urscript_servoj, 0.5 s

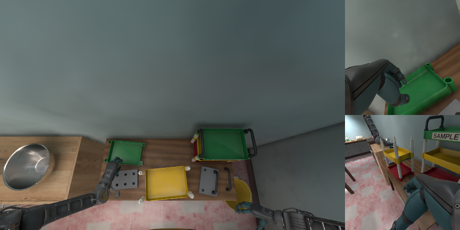R joints 0 79 -94 88 7 37 51, -22 -381 214, -50 36 -78, 69 71 -11, 96, tips 15 -12 123, 21 106 124, 4 106 125, -13 107 122. L joints 1 54 -85 80 -77 -51 148, 248 339 119, 32 -4 -95, -94 8 -32, 25, tips 15 -27 125, 24 -66 125, 6 -67 125, -10 -40 66. Torso joints 660. Base. Head 0 69. Camera 216 0 1078, 36 0 -93, 0 -100 0
servoj([-0.0045, 1.3776, -1.6400, 1.5385, 0.1229, 0.6469, 0.8832]) # right
rq_move(0) # right
set_thumb([0.015, -0.012, 0.123]) # right
set_index([0.021, 0.106, 0.124]) # right
set_middle([0.004, 0.106, 0.125]) # right
set_ring([-0.013, 0.107, 0.122]) # right
servoj([0.0257, 0.9435, -1.4753, 1.3925, -1.3453, -0.8835, 2.5836]) # left
rq_move(190) # left
set_thumb([0.015, -0.027, 0.125]) # left
set_index([0.024, -0.066, 0.125]) # left
set_middle([0.006, -0.067, 0.125]) # left
set_ring([-0.010, -0.040, 0.066]) # left
set_torso([0.660])
set_base([0.000, 0.000, 0.0000])
set_head([0.0008, 1.2000])

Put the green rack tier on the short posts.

servoj([-0.0045, 1.3765, -1.6401, 1.5376, 0.1231, 0.6478, 0.8834]) # right
servoj([0.0374, 0.8129, -1.4870, 1.1586, -1.4361, -0.8861, 2.7093]) # left
rq_move(191) # left
set_ring([-0.010, -0.041, 0.066]) # left
set_base([0.000, 0.000, 0.0002])
set_head([-0.0021, 1.2000])
